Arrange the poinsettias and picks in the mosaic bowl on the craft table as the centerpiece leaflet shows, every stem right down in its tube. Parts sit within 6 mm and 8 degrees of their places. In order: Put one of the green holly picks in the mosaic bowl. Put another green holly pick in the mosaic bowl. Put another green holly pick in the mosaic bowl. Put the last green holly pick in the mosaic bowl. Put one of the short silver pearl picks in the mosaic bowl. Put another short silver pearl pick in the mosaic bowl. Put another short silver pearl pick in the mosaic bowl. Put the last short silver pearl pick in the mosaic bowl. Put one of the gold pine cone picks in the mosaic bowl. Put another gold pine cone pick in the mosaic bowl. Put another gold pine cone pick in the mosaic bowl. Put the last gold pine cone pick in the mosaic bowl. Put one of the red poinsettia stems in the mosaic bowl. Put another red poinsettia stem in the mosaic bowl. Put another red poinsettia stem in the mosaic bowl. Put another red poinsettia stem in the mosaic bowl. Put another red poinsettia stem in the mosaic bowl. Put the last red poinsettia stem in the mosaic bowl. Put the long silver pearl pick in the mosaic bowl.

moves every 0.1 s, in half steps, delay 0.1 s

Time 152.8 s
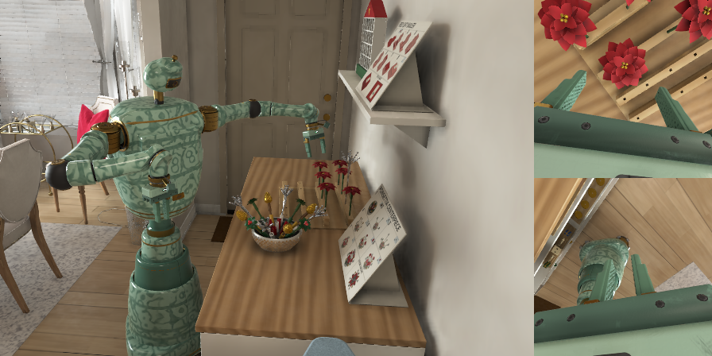C521 R413667581499600500439499421025e344619561 L566667777520596479429499430099e483611788

L500500500501498498500
hold
hold
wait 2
L501498498
hold
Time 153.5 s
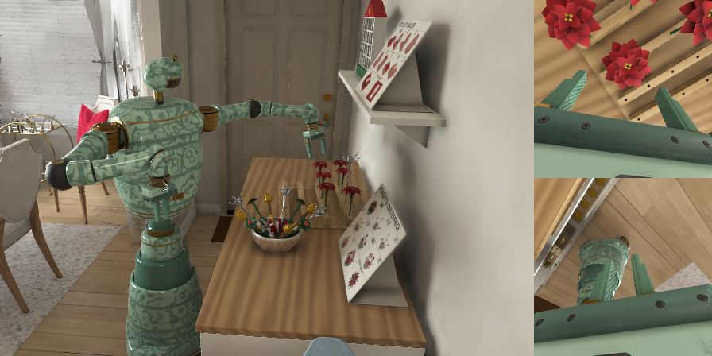C521 R413667581499600500439499421025e344619561 L566667777521596480429500429099e483611788

hold
hold
L509512487499502502500
L518528474
L520546470499500502500
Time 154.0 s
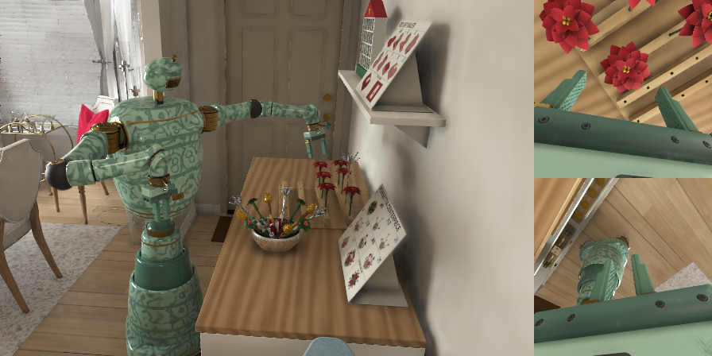C521 R413667581499600500439499421025e344619561 L568670774519596479429499430099e485612786

L519556476499500502500
L509554487
L503542495
L500522500
hold
